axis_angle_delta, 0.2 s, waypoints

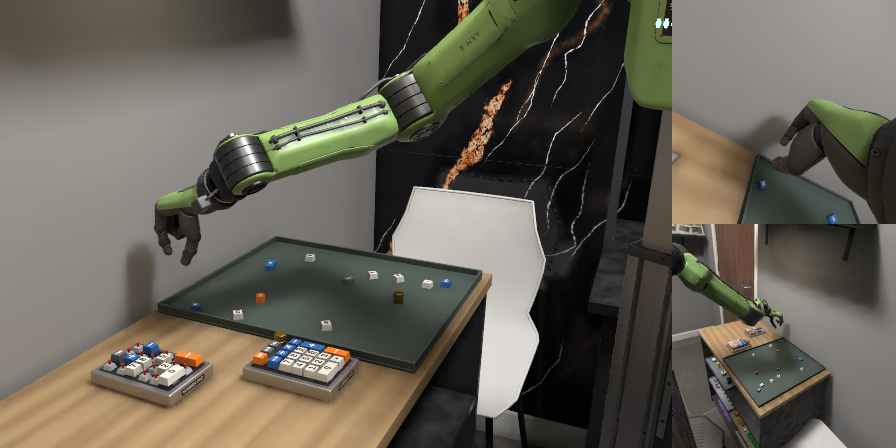R 399 -632 122, -1 -26 -96, 33 -91 25, 12, tips 15 28 125, 15 66 126, 6 43 74, -10 40 66. Base. Camera 830 326 500, -59 -75 -31, -79 62 1

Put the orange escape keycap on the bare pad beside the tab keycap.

position: -2.1 -0.4 -1.5; rotation: 0.20 0.40 -0.90 10.1; gripper: 1.2; thumb: 0.0 0.0 0.0; index: 0.0 -0.1 0.0; middle: 0.0 0.0 0.0; ring: 0.0 0.0 0.0
base: 0.0 0.0 0.0
